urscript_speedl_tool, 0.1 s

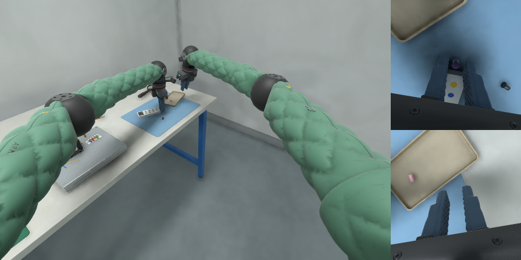R -63 498 999, -20 95 22, 71 -1 71, 19. L -183 556 880, 0 100 -1, 43 0 -90, 20. Camera 581, 0 63 77, 100 0 0

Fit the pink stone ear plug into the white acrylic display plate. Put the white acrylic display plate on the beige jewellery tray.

speedl(in_tool([0.000, 0.000, 0.000, 0.00, 0.00, 0.00]), a=5) # right
rq_move(211) # right
speedl(in_tool([0.000, 0.001, -0.030, 0.00, 0.00, 0.00]), a=5) # left
rq_move(208) # left
